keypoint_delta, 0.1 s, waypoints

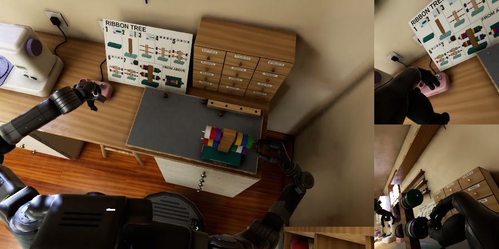R 280 927 286, -96 10 25, 12 -69 71, 15, tips 16 32 124, 24 61 126, 7 62 125, -10 43 56, -22 42 51. L -369 873 473, 0 100 0, 3 0 -100, 58, tips 15 -10 124, 24 -83 125, 6 -83 126, -10 -40 66, -21 -39 59. Base. Camera 1059, 0 92 39, 100 0 0

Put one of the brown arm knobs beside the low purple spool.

R498510492500475513499494494t502511497i499495498m500497499r500500500l500500500 L500500501500501495500501504t500500500m500500500r500500500l499500499 B500500500
